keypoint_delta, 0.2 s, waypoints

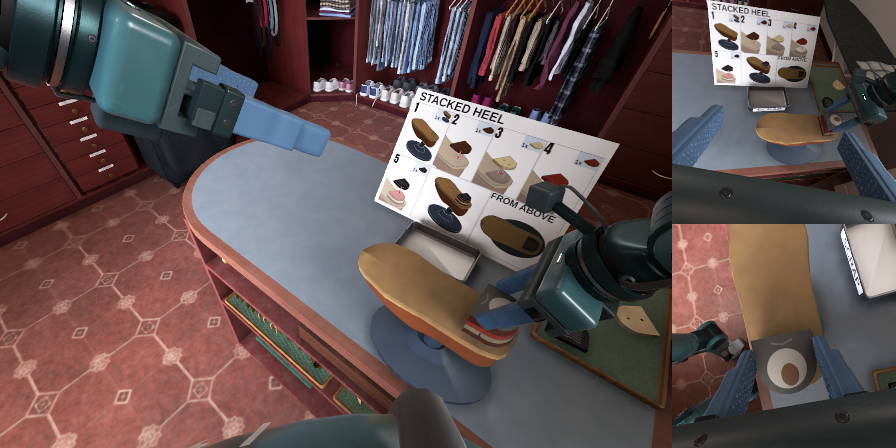R 208 359 232, -34 90 29, 65 0 76, 55. L -53 116 258, 68 56 48, 58 -1 -81, 110. Base. Camera 571, 0 69 73, 100 0 0

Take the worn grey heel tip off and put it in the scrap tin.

R499493501510500509492500488 B500500500
